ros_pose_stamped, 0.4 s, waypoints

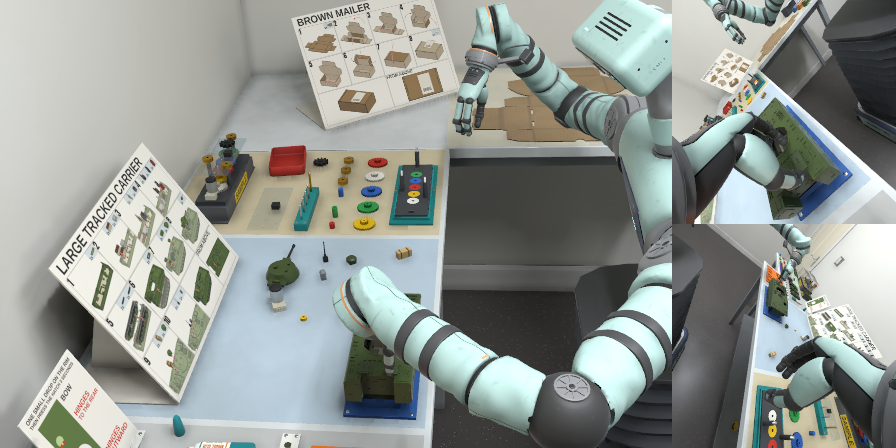R 392 -350 203, 0 0 -100, 53 85 0, 26, tips 12 20 104, 18 59 105, 4 59 106. L 507 226 96, 0 0 -100, 2 100 0, 25, tips 11 -15 104, 12 -68 105, 5 -37 57. Base. Camera 383 1184 919, 17 -84 -52, -99 -14 -9
right_pose: {position: {x: 0.3923, y: -0.3496, z: 0.2025}, orientation: {x: -0.275, y: -0.961, z: 0.000, w: 0.001}}
right_gripper: {position: 0.0260}
right_thumb: {thumb_x: 0.0125, thumb_y: 0.0204, thumb_z: 0.1042}
right_index: {index_x: 0.0176, index_y: 0.0591, index_z: 0.1049}
right_middle: {middle_x: 0.0038, middle_y: 0.0589, middle_z: 0.1056}
left_pose: {position: {x: 0.5074, y: 0.2261, z: 0.0962}, orientation: {x: -0.012, y: -1.000, z: 0.002, w: 0.000}}
left_gripper: {position: 0.0249}
left_thumb: {thumb_x: 0.0115, thumb_y: -0.0148, thumb_z: 0.1043}
left_index: {index_x: 0.0125, index_y: -0.0680, index_z: 0.1054}
left_middle: {middle_x: 0.0054, middle_y: -0.0367, middle_z: 0.0571}
base: {forward: 0.0000, left: 0.0000, turn_left: 0.000}

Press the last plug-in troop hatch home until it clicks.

right_pose: {position: {x: 0.3918, y: -0.3499, z: 0.2019}, orientation: {x: -0.276, y: -0.961, z: 0.001, w: 0.000}}
right_gripper: {position: 0.0263}
right_thumb: {thumb_x: 0.0124, thumb_y: 0.0201, thumb_z: 0.1042}
right_index: {index_x: 0.0175, index_y: 0.0585, index_z: 0.1047}
right_middle: {middle_x: 0.0038, middle_y: 0.0594, middle_z: 0.1048}
left_pose: {position: {x: 0.5066, y: 0.2266, z: 0.1029}, orientation: {x: -0.012, y: -1.000, z: 0.002, w: 0.001}}
left_gripper: {position: 0.0233}
left_thumb: {thumb_x: 0.0116, thumb_y: -0.0149, thumb_z: 0.1043}
left_index: {index_x: 0.0123, index_y: -0.0639, index_z: 0.1054}
left_middle: {middle_x: 0.0054, middle_y: -0.0365, middle_z: 0.0618}
base: {forward: -0.0004, left: 0.0006, turn_left: 0.001}
